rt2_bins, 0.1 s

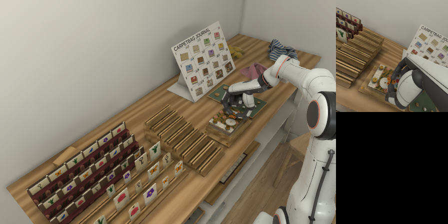R 457 -330 886, -2 20 -98, 100 -4 -2, 6, tips 24 46 155, 26 83 157, 9 64 89, -15 61 79, -31 59 72. Base. Camera 92 474 1634, 52 -56 -65, -75 -66 -3

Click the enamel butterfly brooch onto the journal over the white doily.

0 128 130 127 128 128 128 255 128 128 128 128 128 128 128 128 128 128 128 128 128 128 128 128 128 128
